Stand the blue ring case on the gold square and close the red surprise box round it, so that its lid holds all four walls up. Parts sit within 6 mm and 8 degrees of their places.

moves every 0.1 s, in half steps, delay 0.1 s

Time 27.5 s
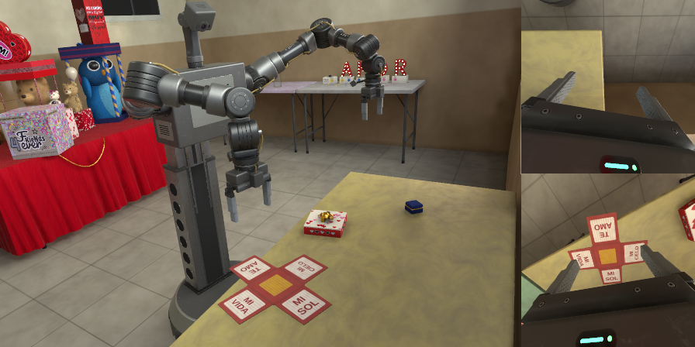C520 R482613476500600500573500568110e424523485 L612594644500600500573500568110e567505684

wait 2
L501498504
L502498512500502500500
L504496520498504498500
L505496527498506498500
L505494534498506498500
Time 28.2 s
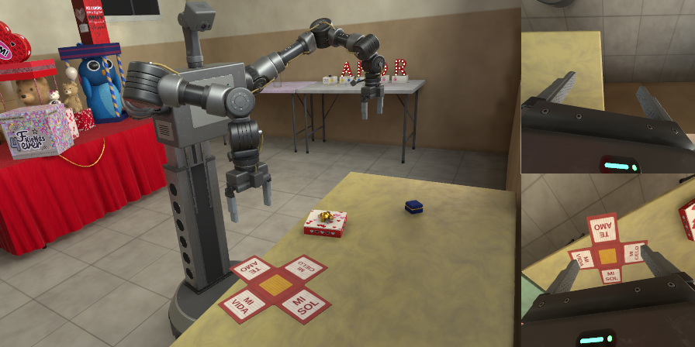C520 R482613476500600500573500568110e424523485 L612594646501600499574500567110e567506687

L504494542498508498500e489496529
L503496548498510498500e486498533
L504498550498510498500e485502538
L502502555496512499500e484508544
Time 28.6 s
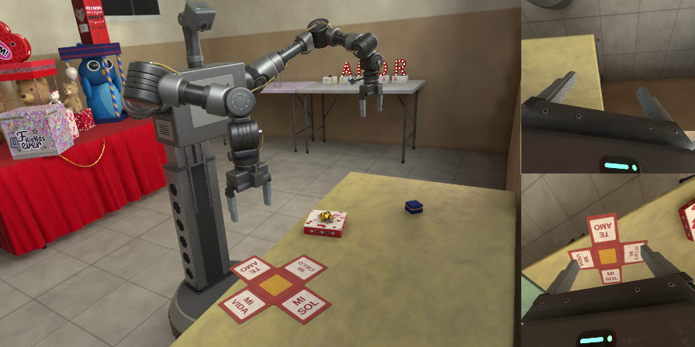C520 R482613476500600500573500568110e424523485 L613593655501600497578501562110e564506694

L499506559496514501500e483510548
L495512560494518501500e483516550
L491518561494520501500e482522552
L487524558492522502500e480526553
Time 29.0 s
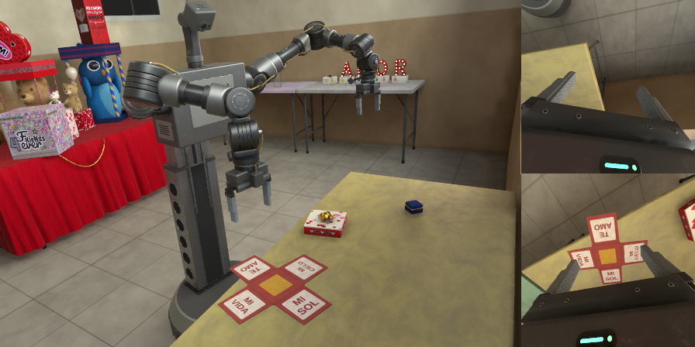C520 R482613476500600500573500568110e424523485 L613595668501600492586504552110e560509704

L482530554490524502500
L479538547490526502500
L477546539488530502500
L473552530486534503500e486550543
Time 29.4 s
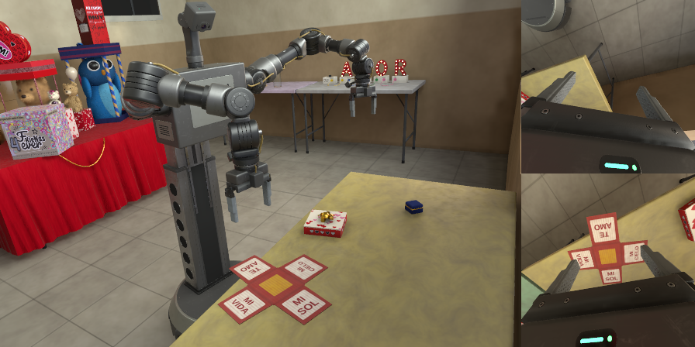C520 R482613476500600500573500568110e424523485 L609601677498599486593507537110e556516715

L470558516484538501500e489556539
L466564503484540501500e492564534
L466566490484544501500e497564525
L465566478482548500500e501566516
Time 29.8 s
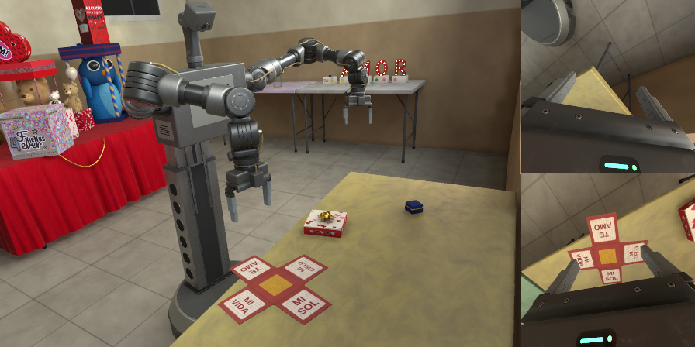C520 R482613476500600500573500568110e424523485 L603614680492597476599511510110e555529722

L465566466479550498500e504568509
L466560452479554496500e510568500
L468558439479556496500e520562488
L468552431478560494500e524558475
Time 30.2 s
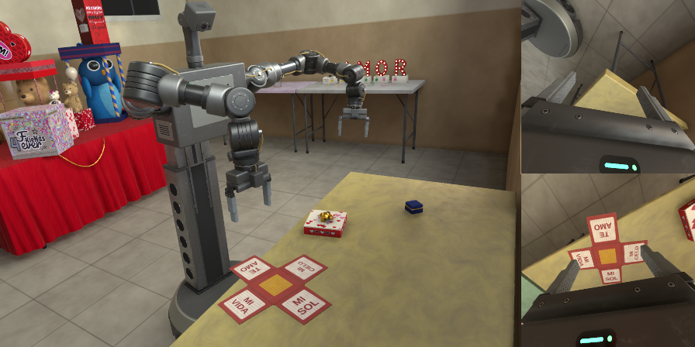C520 R482612476500600500573500568110e424523485 L596627672483593467596508471110e557542722

L469546426478562492500e523554473
L472536420477564488500e524548467
L475528415477564486500e529534460
L480520416477566484500e531526451
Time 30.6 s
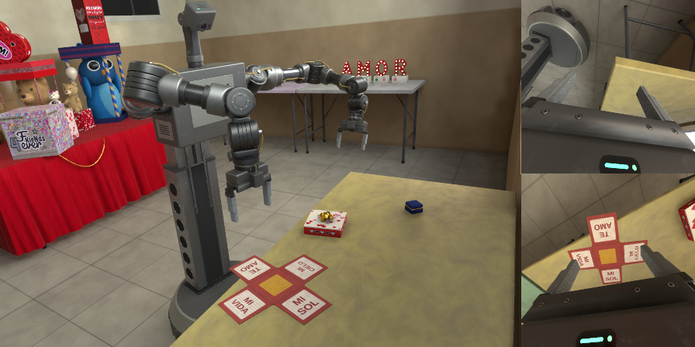C520 R482613476500600500573500568110e424523485 L590636657473589463574495433110e562552715

L482512416478568482500e534520446
L484506420480566481500e532512445
L489498425482564481500e530504443
L495492434484564479500e528492444
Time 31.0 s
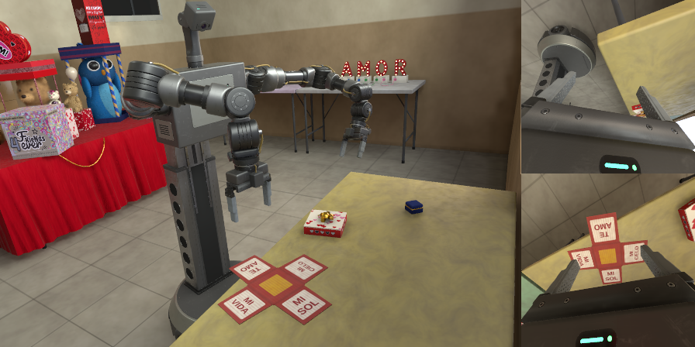C520 R482613476500600500573500568110e424523485 L587638640466587464535476409110e569555703

L503490440485566474500e531484441
L513490453488568472500e529478439
L524490465492570467500e526474444
L532492475495570466500e522472445
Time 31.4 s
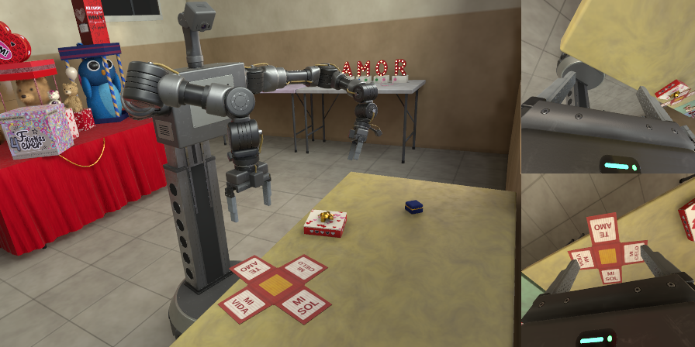C520 R482613476500600500573500568110e424523485 L588636629467590472484466407110e574551691

L538492486500566467500e516472454
L539488492502562469500e514470457
L540486496503556471500e510472468
L540482496503552475500e508468466
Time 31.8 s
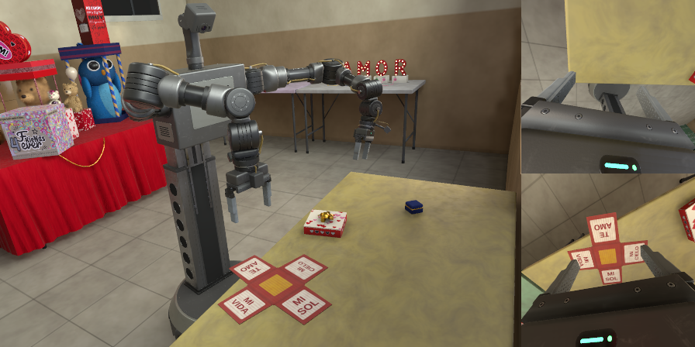C520 R482613476500600500573500568110e424522485 L596634626478596484438474426110e577544683

L539486501506548476500e507474472
L536482499506544478500e504474477
L533482502507538482500e503476475
L529480503507534484500
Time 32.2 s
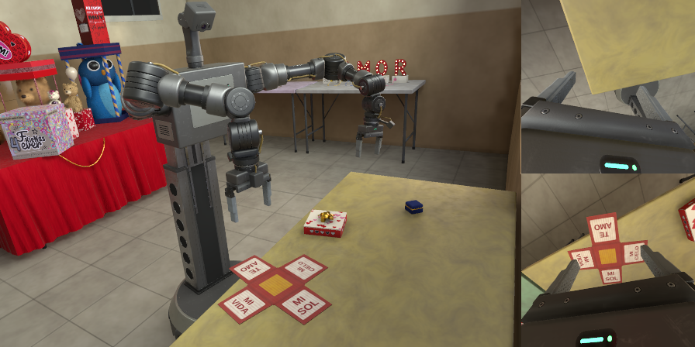C520 R482613476500600500573500568110e424523485 L604631626490599493414488450110e578539677

L525482501508528486500
L519488504506522491500
L516488501505516493500
L513490502503512493500
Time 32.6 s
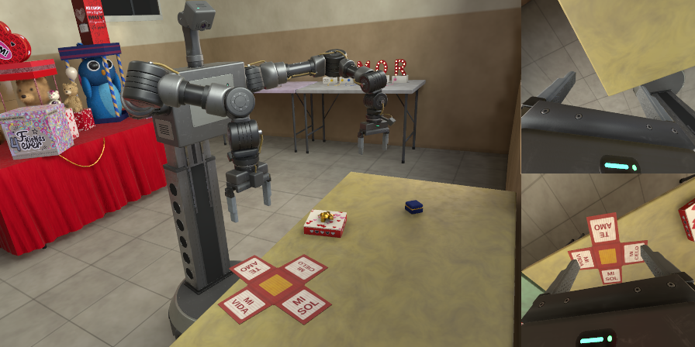C520 R482613476500600500573500568110e425523485 L609627627498600499406497467110e578537674

L506494501
hold
hold
hold
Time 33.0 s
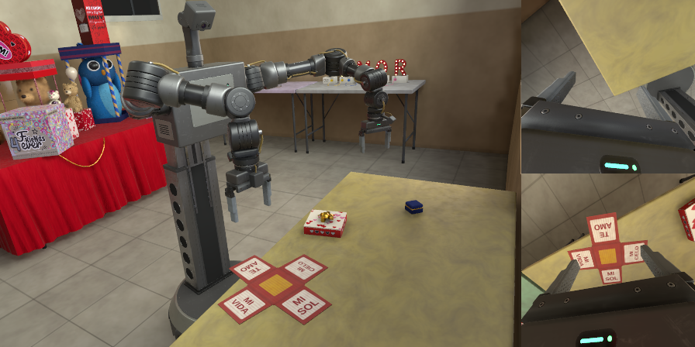C520 R482613476500600500573500568110e425523485 L610626627500600500404500471110e578536674

B500500496
B500500486
B500500472
R495500497 L499498496 B500500458
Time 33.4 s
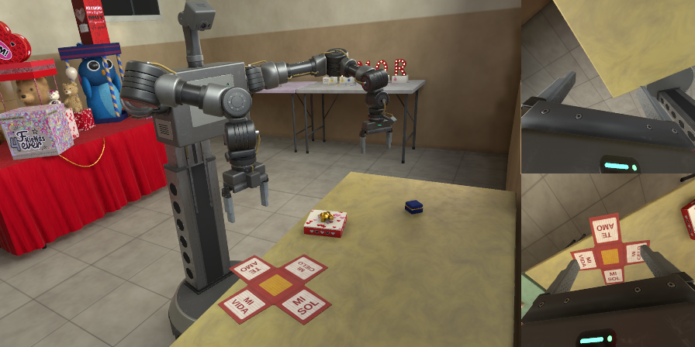C520 R476612475500600500575500566110e419523485 L610627620500600499403500474110e580536669

L497498494502502500500 B500500446
L497498494 B500500436
R496500499 L497498496 B500500430
B500500425
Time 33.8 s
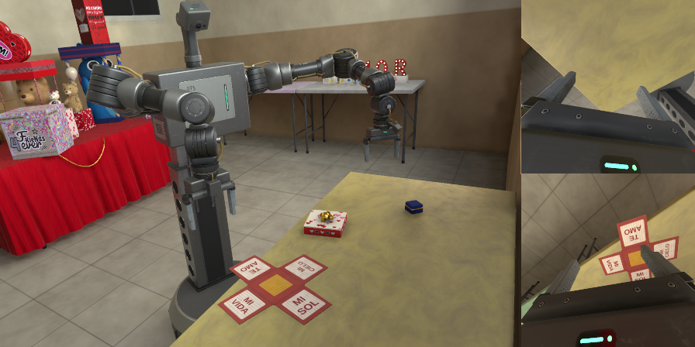C520 R447613467500600500586500551110e393522488 L605627586500600500400500493110e585536639

B500500424
L500500500 B500500423
B500500427
B500500434
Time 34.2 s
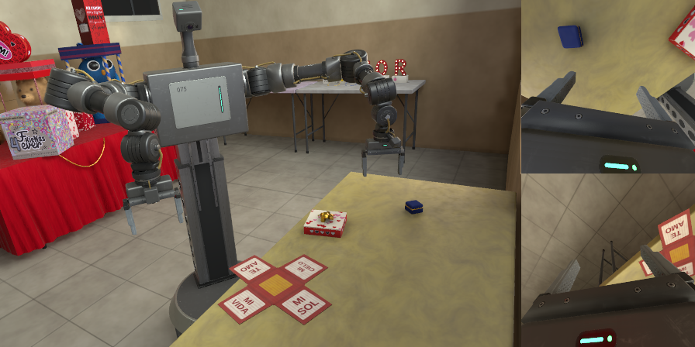C520 R411613467500600500595500531110e363522499 L592627547500600500401500515110e583536603

L501500504 B500500442
B500500453
L503500504 B500500465
R504500501 B500500479
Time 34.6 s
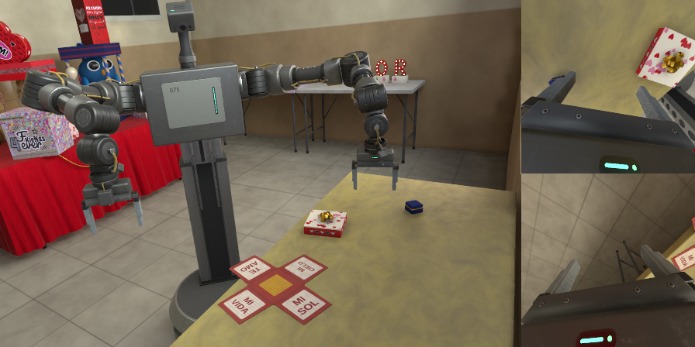C520 R388613470500600500599500517110e345522509 L578626524500600500404500529110e578536581

L503500504 B501500492
R506500499 B508500499
R504498499 B520500501
L501502496 B533500501
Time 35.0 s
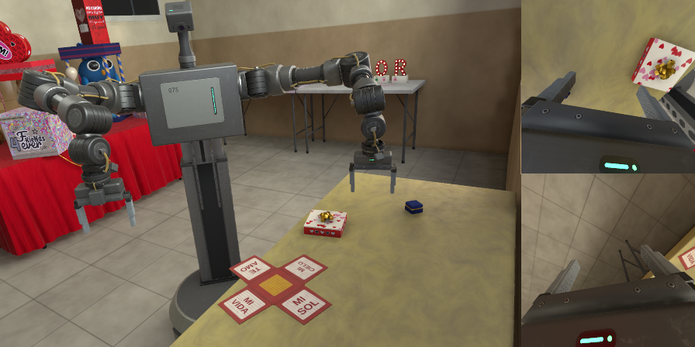C520 R387612467500600499599500515110e344523507 L578626519500600500405500531110e578536576

B544500500
L500504492 B553500500
B560500500
B563500500
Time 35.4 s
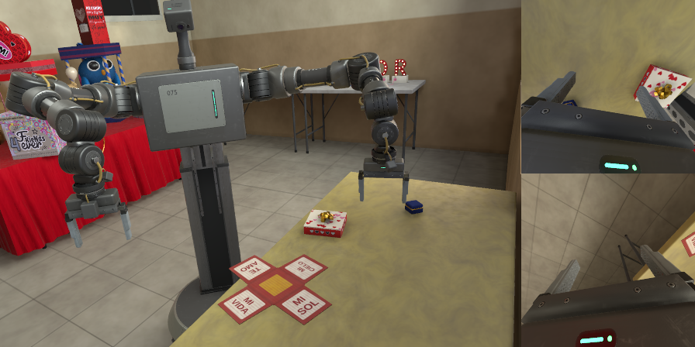C520 R390613446500600500599500515110e348523486 L581627498500600500405500531110e582536555

B565500499
B563500499
B559500500
B552500500
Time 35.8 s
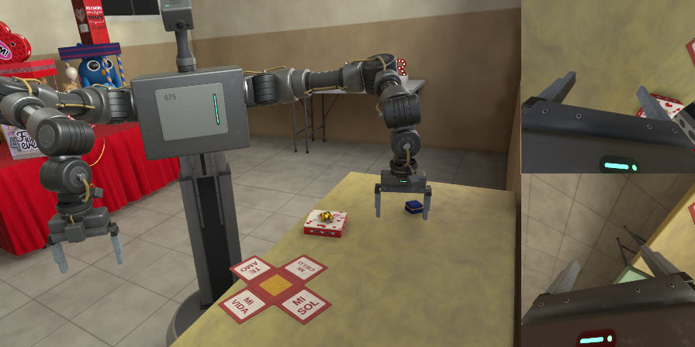C520 R394613420500600500599500515110e352523460 L585627471500600501405500531110e586536528

B544500500
B533500500
B520500500
B508500501
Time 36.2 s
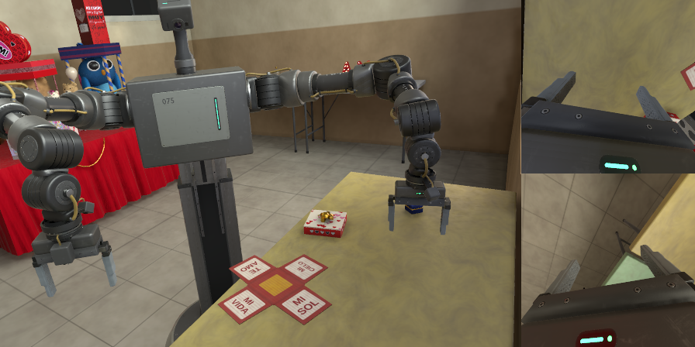C520 R396613405500600501599500515110e354523445 L587627456500600501405500531110e588536514

B501500509
B499500523
R503498504 B499500539
R508500498 L504504501 B500500552
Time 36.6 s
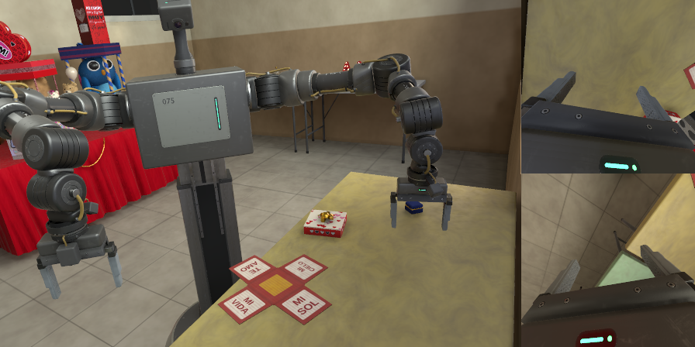C520 R405612404500600500598500521110e361523440 L593626467501600500403501525110e590536523

L506504501 B500500562
L503500504 B500500571
R501498504 L501498504498498500500 B500500574
L499498504 B500500573
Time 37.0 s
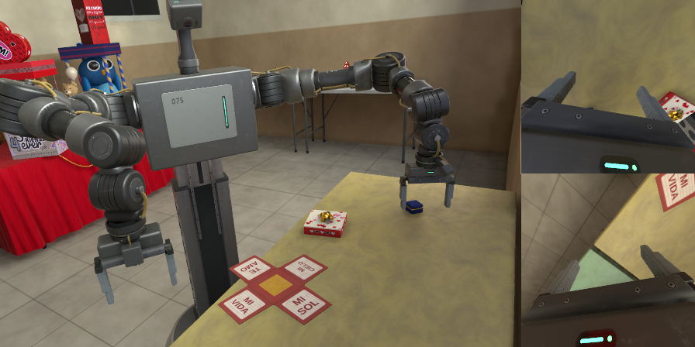C520 R438613401500600500592500540110e387523428 L609627500500600500400500505110e595536555

B500500569
B500500562
B500500553
R496500499 L498498498 B500500540
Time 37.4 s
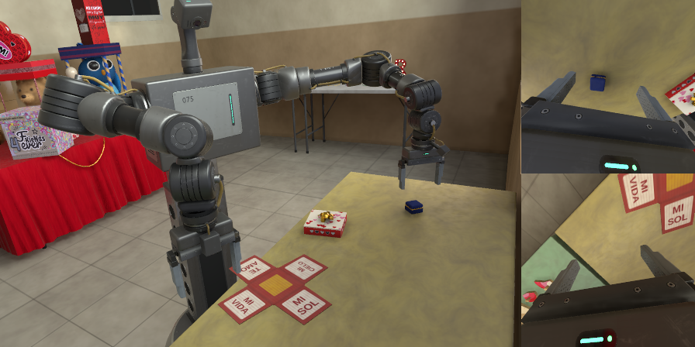C520 R468613404500600500583500556110e413523421 L618627533500600500401500486110e594536585

L497498496 B500500525
R495500497
R495502495 L497498494
R495502497
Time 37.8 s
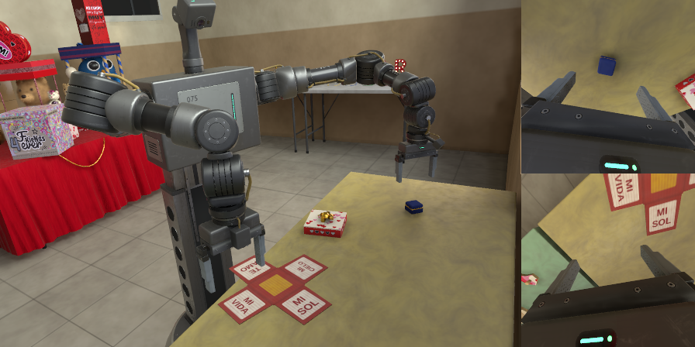C520 R475613405500600500580500560110e419523420 L619627541500600500402500481110e593536592

R498500500
hold
hold
L500500500
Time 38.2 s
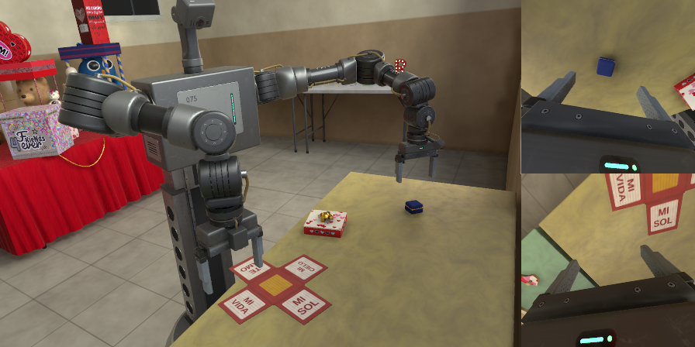C520 R474613406500600500580500560110e418523420 L619627540500600500402500482110e593536591

hold
hold
hold
R500500502500496500460 L500504502500500500466
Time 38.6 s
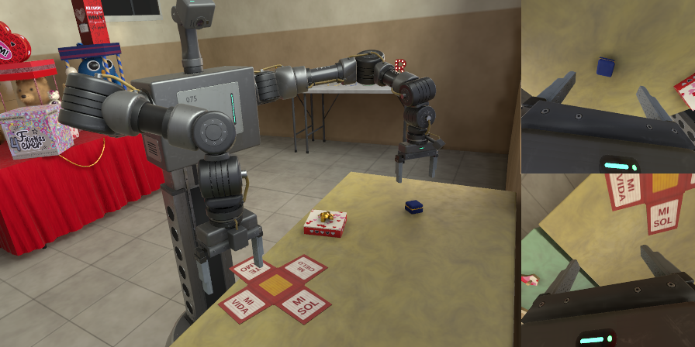C520 R474613405500600500580500560110e418523420 L619627540500600500402500482110e593536591

R506506501500472500460 L501530504
R512514500500444500460 L503558506
R516522499500420500460 L505578507
R518526499500410500500e526496509 L505578507
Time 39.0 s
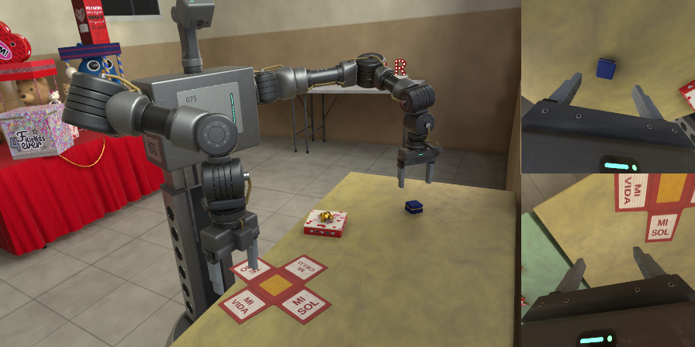C520 R476615405500600500555500583071e421523421 L619636541500600500402500482076e593541590

R516522499500420500500 L503562506
R512514500500440500500 L501542504
R506506501500466500500 L498522502
hold
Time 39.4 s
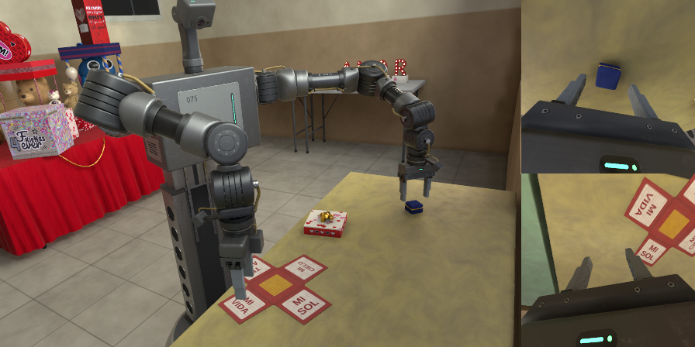C520 R479619405500600500514500599060e426523423 L620646542500600500402500482076e593546588

L500500500
hold
hold
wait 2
L500522500
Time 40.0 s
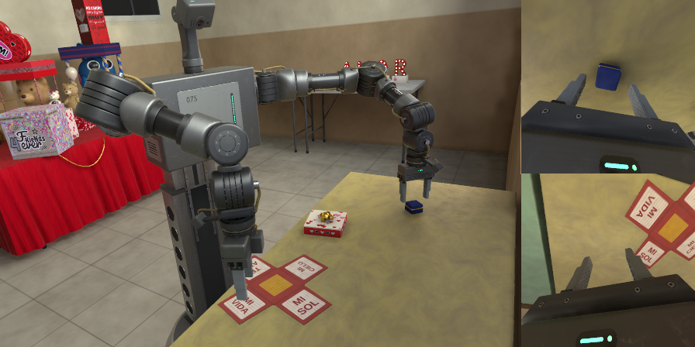C520 R479619405500600500514500599060e426523423 L620647542500600500402500482076e593546588

L500542500
L498550500
L500538500500500500465
L500522500
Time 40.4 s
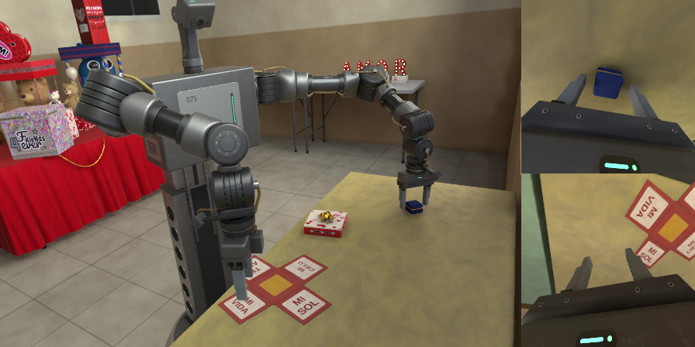C520 R479619405500600500514500599060e425523423 L620655542500600500402500482076e593551586

hold
hold
hold
L500500500
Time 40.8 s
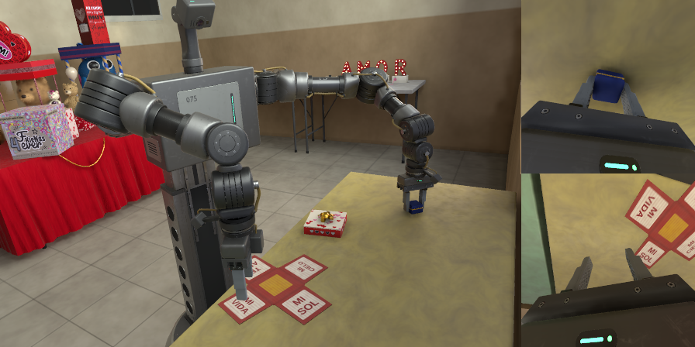C520 R479619405500600500514500599060e425523423 L620656542500600500402500482045e593552585

R500500500500498500500 L498496498
R502504500500488500500 L489470494
R504506501500478500500e499516496 L479440486500500500495
R506508501500466498500 L471420479
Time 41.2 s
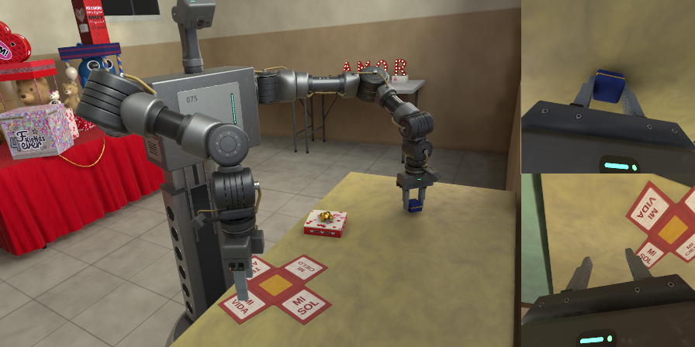C520 R480619405500600500506500600060e426524422 L618650541500600500402500482045e593549587

R506512501500458498500 L460418473500498500500
R508514498500452500500 L437440457500494502500e500464490
R510514500500448500500e515510503 L416466443500490502500
R510512500500448500500e513512502 L401486430502488502500
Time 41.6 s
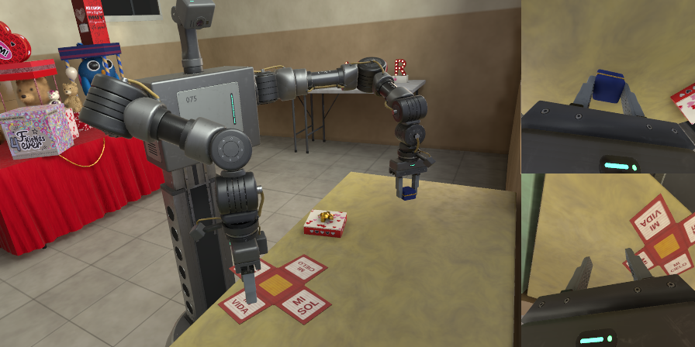C520 R481622405500600500474500596060e428526423 L606638533500600500402500478045e593542586

R510514500500448500500e511510502 L391494423500488500500
R510516500500446500500e513516502 L387498422500488500500
R510514500498446500500e511514502 L386500424500486500500
R510512500498446500500 L386500424500486502500
